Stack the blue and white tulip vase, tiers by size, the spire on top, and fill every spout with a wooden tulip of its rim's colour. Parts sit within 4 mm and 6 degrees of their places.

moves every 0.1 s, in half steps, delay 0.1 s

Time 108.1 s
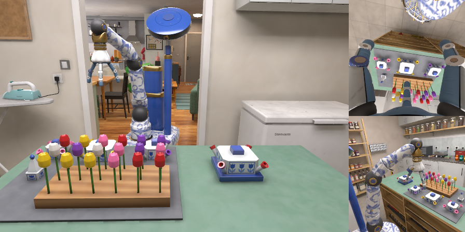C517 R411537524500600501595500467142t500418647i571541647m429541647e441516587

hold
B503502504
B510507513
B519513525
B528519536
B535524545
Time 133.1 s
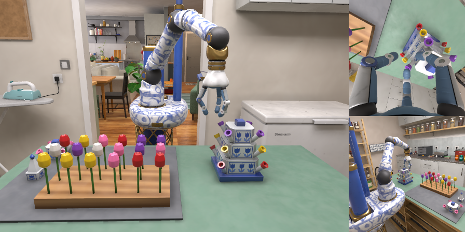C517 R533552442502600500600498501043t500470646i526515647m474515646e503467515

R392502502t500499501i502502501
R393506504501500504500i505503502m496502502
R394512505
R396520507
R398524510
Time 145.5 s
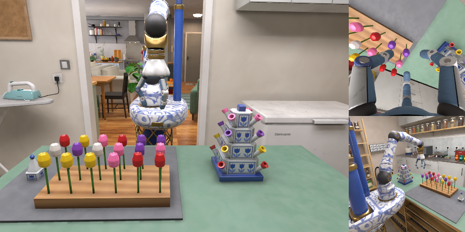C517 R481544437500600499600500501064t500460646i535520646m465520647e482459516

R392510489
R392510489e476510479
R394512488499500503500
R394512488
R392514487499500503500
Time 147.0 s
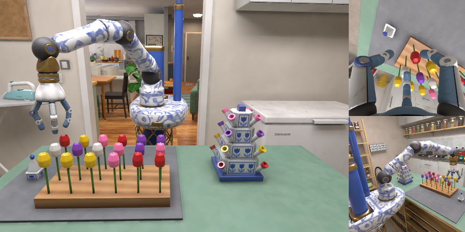C517 R396565426499600495600501501064t500460646i535520646m465520647e445482494

R419570492
R426568494496500499500
R444558496496498499500
R464542500
R485520499
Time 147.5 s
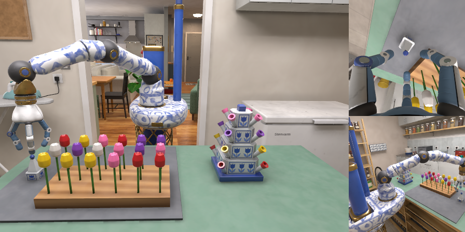C517 R377582425500600492600500503064t500460646i535520646m465520647e429500490

hold
hold
hold
R500500500
hold
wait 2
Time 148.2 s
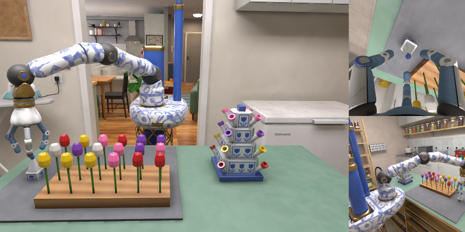C517 R375584425500600492600500503064t500460646i535520646m465520647e428503490

hold
R502516499t500501500i498499500m502499500
R502534499499500498500t500506499i492495498m509495498
R500550500t500501500i498498500m503499500
R500558500t500507499i492495498m509495498
R502562499t500499501i503501501m497502501
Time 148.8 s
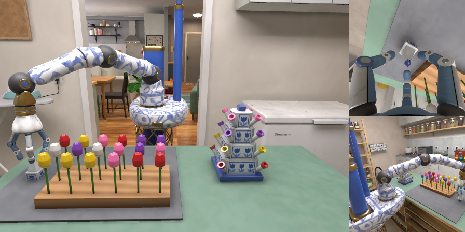C517 R376592425501600492600499503055t500463646i530518646m470518646e427506489

R502560499500502500500i503502501
R500550500
R500540500
R500522500
hold
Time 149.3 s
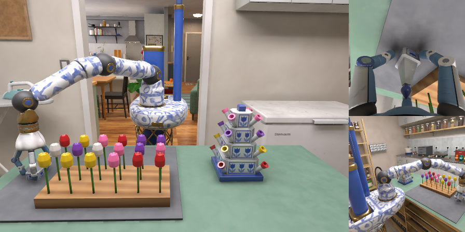C517 R376606425501600492600499502059t500463647i532519647m468519647e426514488

hold
Rt500503500i498498500m503498500
Rt500509500i493496500m508495500
Rt500512500i490494500m511494500
Rt500503499i496498499m504497499
Rt500508496i486493494m514493494
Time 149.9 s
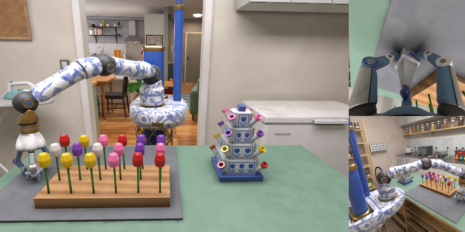C517 R376606425501600492600499502046t500471647i529516647m472515648e425514488

Rt500518491i474486486m526486486
R500496500t500525488i466482481m533483480
R500478500t500523489i467483481
R503454503
R513426512e522436507
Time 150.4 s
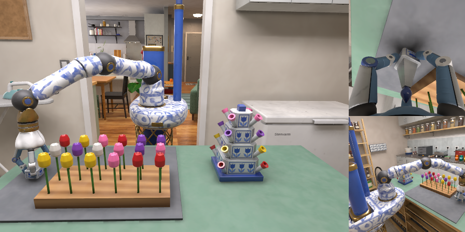C517 R376603425501600491600499502042t500474645i527514646m474513646e426513488

R522406522499500498500t500521490e532414514
R534398530
R540402537501502497500
R549406538501502496500
R558408537
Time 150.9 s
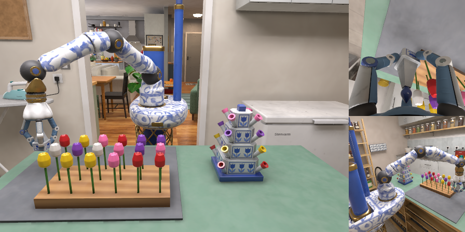C517 R384578432502600490600498501042t500474645i527514646m474513645e434490493

R569416533501502497500
R580424527
R589436519503500497500
R598448514i467485481m532485482
R603458510
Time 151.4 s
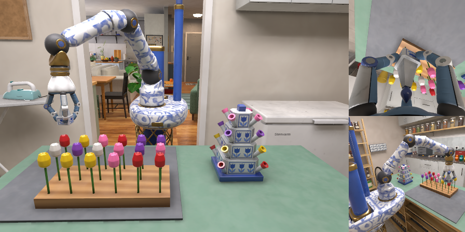C517 R405558439503599490600497500042t500474645i527514646m474513645e448469505

R606464507e559464534
R609468504
R611474501
R609478502
R611480501
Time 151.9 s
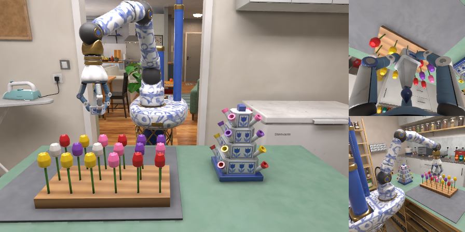C517 R434549440503600491600497500042t500474645i527514646m474514646e463459515

R613480501500500500500
R611482501
R609484502
R611486501502498499500
R611486501
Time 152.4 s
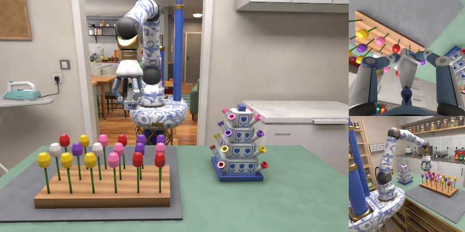C517 R465544440502600490600497500042t500474645i527514646m474514646e473455522

R611486501i466485481m533486482
R611486501500500500500e539504503
R611488501
R611488501501500502500
R611488501
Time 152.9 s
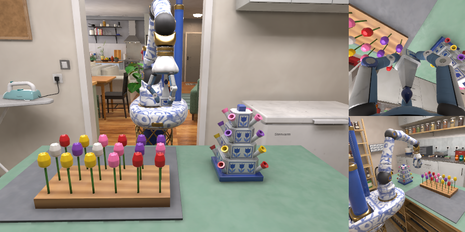C517 R495541440501600491600499500042t500474644i527514646m474514646e482455524

R611490503
R611490503
R609490504
R609490502500498500500
R611492503
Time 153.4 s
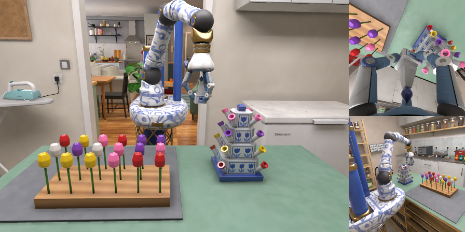C517 R526538441500600491600500500042t500474644i527514646m474514646e493460521

R611492503
R609494504
R603496504500500500500
R582500503
R556502504
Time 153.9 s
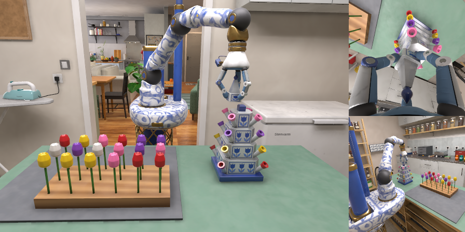C517 R555537442499600492600501501042t500474644i527514646m474514646e507470514

R526502501t500520491i465486480m533486481
R509500501
hold
hold
hold
hold
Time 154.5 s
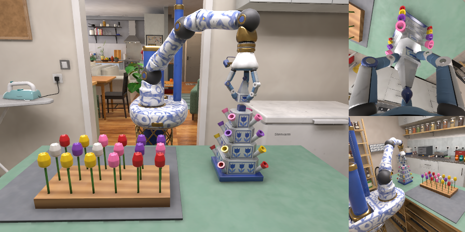C517 R560537442500600491600500501042t500474644i527515646m474514646e511474513

R497498499
hold
hold
hold
R500508500501498497500
R500520500503498497500
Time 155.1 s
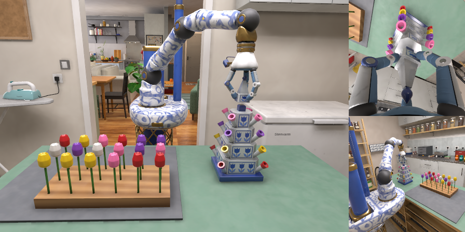C517 R560538442500600492600500501042t500474644i527515646m474514646e511474512

R500526500t500519492m534486481e506504500
R500528500
R500526500
R498524501
R498514501
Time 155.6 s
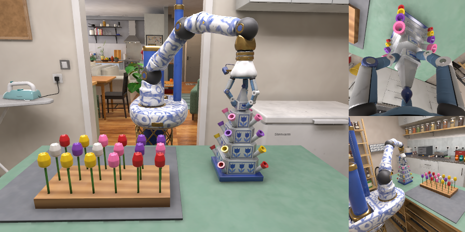C517 R560545442501600493600499502042t500474645i527515646m474514646e512475512

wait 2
R500502500t500514494i472487486m526488487
Rt500505498i490496497m510496497
R500504500t500499500i500500501m500500501
Rt500499500i501501500m500501500
Rt500498500i501501500m499501500
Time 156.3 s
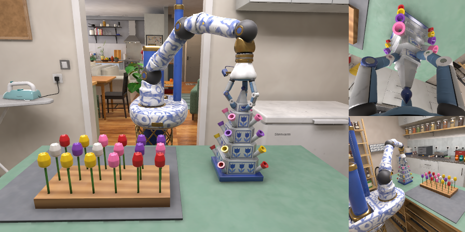C517 R560546442501600493600499502045t500473645i529515646m472515646e512475512

R500500500t500498500i501501499m499501499
R500482500t500493501i504503500m496503500
R498464501t500491501i506505500m494505500
R491462499t500492501i504504500
R478468499t500495501i502502501m497502501
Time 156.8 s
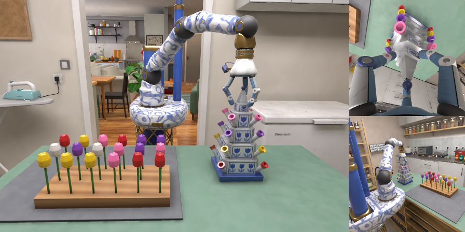C517 R560542442501600493600499502058t500464646i534519646m467518646e512475512

R449476499
R420482496t500502500i498499500m502499500
R402486492499502503500t500504500i493496500m505498500
R397490490497504503500t500505500i496497500m505498500
R397492483497504503500t500504500i496498500m504498500
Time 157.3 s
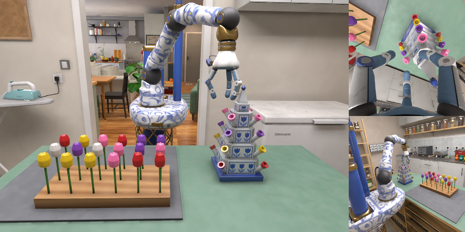C517 R541536440501600492600499501056t500464646i531518647m468519647e503466516

R397496477496504501500t500504500i496498500m504497500
R398502468494506500500t500501500i499499500m501499500
R401506460492510501500t500507498i490494497m510494497
R408514450491512499500t500501500i498499500m502499500e480498490
R416522441488512496500t500505499i493496498m507496498e485506482
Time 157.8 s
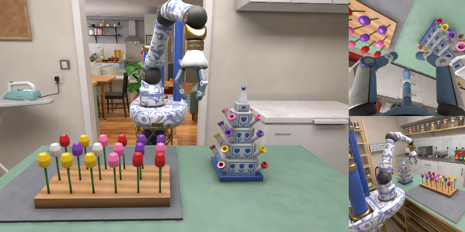C517 R514537432500599486600499494041t500471645i524514645m476514645e491460518

R424530435485512495500t500511497i487493495m513492495e483510476
R430538433483514495500t500499501i502501501m498501501
R434546432483516493500
R436552433484516491500
R436554438484514491500
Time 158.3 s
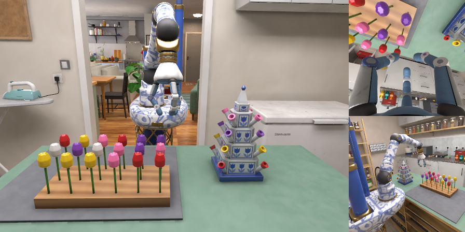C517 R493547414503596473598492482039t500472646i523513646m477513646e486464511

R433556441484512491500
R433558447485512493500i501501500
R435558455487510494500
R450548467490508495500
R469534477492504496500
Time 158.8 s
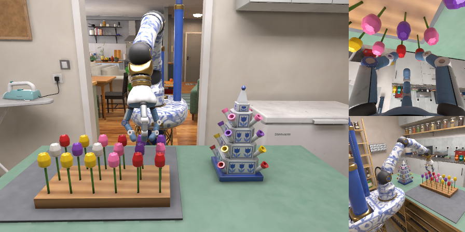C517 R475562400506592461595482473043t500470647i526515646m474515647e478471500

R486518490
R497506497
hold
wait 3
R503500501
hold
